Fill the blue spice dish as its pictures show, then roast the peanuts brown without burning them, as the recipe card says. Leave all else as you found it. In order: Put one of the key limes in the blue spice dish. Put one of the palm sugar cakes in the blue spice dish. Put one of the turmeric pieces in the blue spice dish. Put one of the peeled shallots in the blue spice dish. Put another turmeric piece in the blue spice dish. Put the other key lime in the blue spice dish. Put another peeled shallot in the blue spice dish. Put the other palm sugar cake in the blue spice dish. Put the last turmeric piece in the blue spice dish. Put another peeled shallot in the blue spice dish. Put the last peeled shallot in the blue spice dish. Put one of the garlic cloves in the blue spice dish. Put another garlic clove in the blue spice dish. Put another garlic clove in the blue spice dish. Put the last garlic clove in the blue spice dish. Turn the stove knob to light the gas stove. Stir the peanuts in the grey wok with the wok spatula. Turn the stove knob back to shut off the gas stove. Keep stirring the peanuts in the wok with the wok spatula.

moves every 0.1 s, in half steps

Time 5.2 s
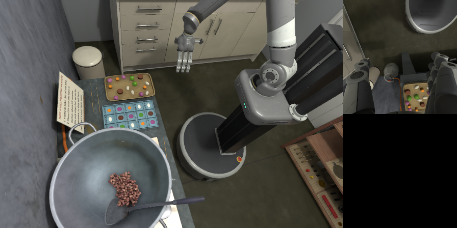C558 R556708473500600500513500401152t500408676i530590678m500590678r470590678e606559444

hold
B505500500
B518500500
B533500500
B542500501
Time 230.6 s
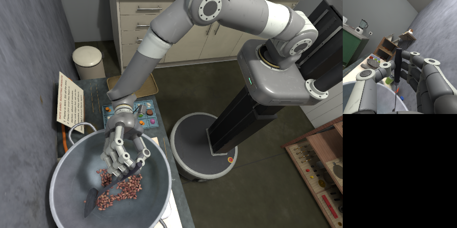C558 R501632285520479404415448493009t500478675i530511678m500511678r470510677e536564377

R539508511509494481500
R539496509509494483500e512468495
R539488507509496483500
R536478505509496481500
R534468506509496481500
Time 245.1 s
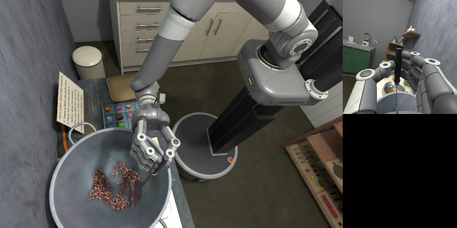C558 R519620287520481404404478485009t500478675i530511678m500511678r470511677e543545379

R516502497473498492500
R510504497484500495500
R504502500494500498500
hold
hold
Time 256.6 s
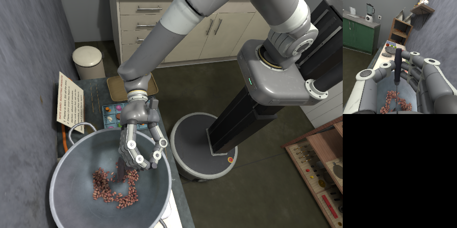C558 R512630288521517404408471475009t500478675i530511678m500511678r470511678e552536368

R522468500487502489500
R516458503483500491500
R516464501479500491500
R516480501477500490500
R516488501477500490500
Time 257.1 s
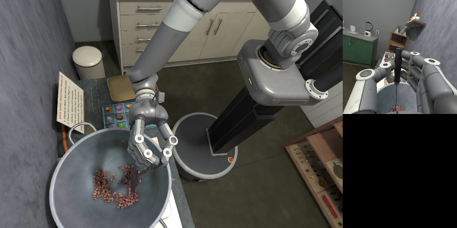C558 R517621288521499402405477480009t500478675i530511678m500511678r470510678e550537375

R516488503477498490500
R518486503477498490500
R518486501477498490500
R518492499479498489500
R514502497481498491500
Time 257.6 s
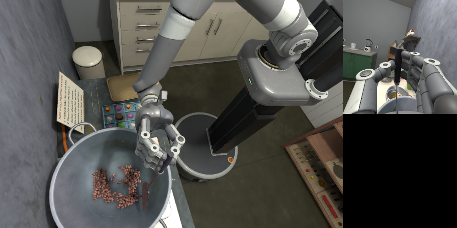C558 R522617288521477405403483483009t500478675i530511678m500511678r470510677e543545381

R498526498490500501500e480542495
R480548499499502512500e485540483
R472548498505504516500
R472536500505504516500
R474524500505504516500
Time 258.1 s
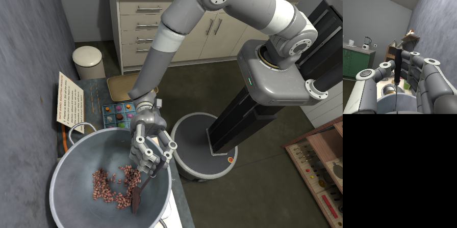C558 R517627288521477405404475485009t500478675i530511678m500511678r470510677e539555378

R472520498507504516500
R470516496507504518500
R470512498507504518500
R472504500507504516500
R472494500507504514500
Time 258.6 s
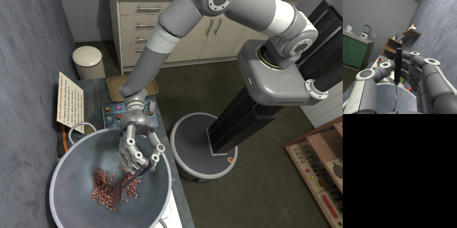C558 R509632287521486403409461486009t500478675i530511678m500511678r470510677e540556375

R474480500507502514500
R476470500507502514500
R474476500507502516500
R472488498509502515500e511486483
R468494500509502515500e511488481
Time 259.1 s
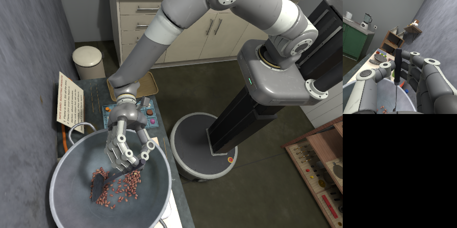C558 R502627287521496402415450484009t500478675i530511678m500511678r470510677e543550373

R468492500509502517500
R470498502507500518500
R472506502507500514500
R482506501
hold
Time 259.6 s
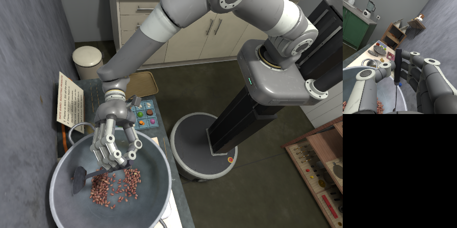C558 R494627287520505402421442480009t500478675i530511678m500511678r470510677e543549370

R502500500500502502500
hold
hold
hold
hold
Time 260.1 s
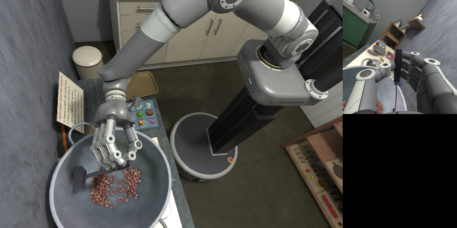C558 R494628287519505402421441481009t500478675i530511678m500511678r470510677e544549370

hold
R518518501499500492500
R536534501499502484500
R542526501499502482500
R542510501501500482500
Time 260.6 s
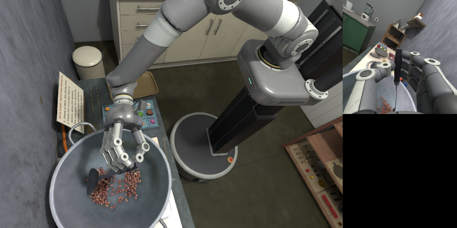C558 R500632287519503402416449482009t500478675i530511678m500511678r470510677e543550370

R540500501501500480500
R538496501501500480500
R538490501501498482500
R538484501501498482500e510480499
R534472502503500482500
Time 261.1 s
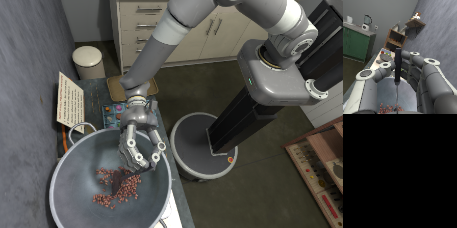C558 R511631287519500402408466482009t500478675i530511678m500511678r470511678e545545371

R530458500505500484500
R528454500511498485500
R526456500517498485500
R526460500519500485500
R528464500519502487500
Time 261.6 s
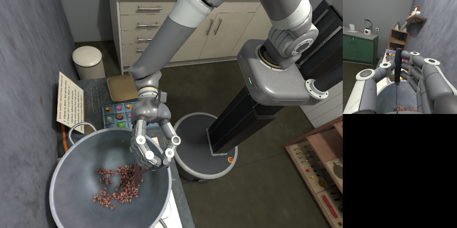C558 R519619287520509402404483479009t500478675i530511678m500511678r470511678e555530372

R526472500517502487500
R522488500515502489500
R500522500508500499500
R478550500499496510500e471540482
R468554500493496517500
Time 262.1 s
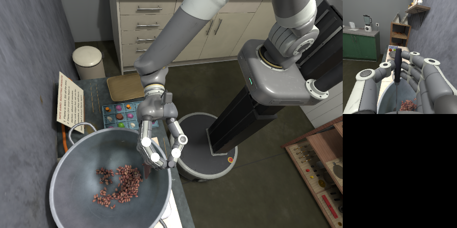C558 R521622287519518403403488478009t500478675i530511678m500511678r470511678e559527370

R468540500493496519500
R470526502493498519500
R470522502495498518500
R468520502495498516500
R466516502495498516500
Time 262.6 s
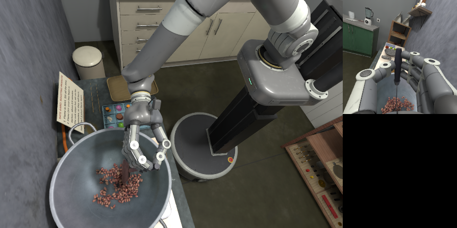C558 R512630287520515403407471477009t500478675i530511678m500511678r470511678e551537369

R470498502491500515500
R476482500487500513500
R482480497483500511500
R482486497479500512500
R480494497477500510500
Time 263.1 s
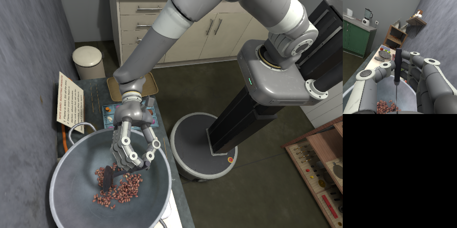C558 R505627287519504402412457481009t500478675i530511678m500511678r470511678e546544372

R478500496475502510500
R479502493475502510500
R479502491477502510500e474554506
R481506489477502512500
R483512487479502510500
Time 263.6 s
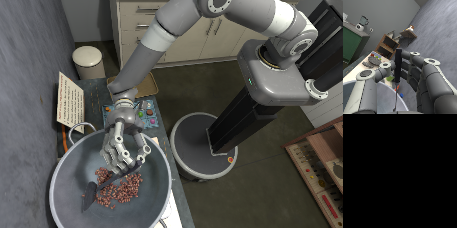C558 R499627285519483403416446493009t500478675i530511678m500511678r470510677e539558375

R489508493486502505500
R496502498
hold
hold
hold
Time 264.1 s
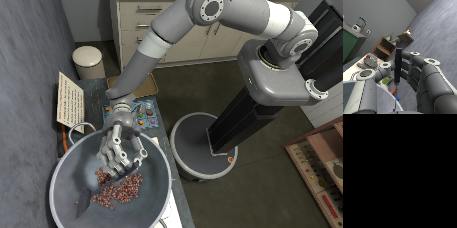C558 R498628284518478404417444497009t500478675i530511678m500511678r470510677e537563376

hold
hold
R528516496503502508500
R554532492505506514500
R563538487505508516500
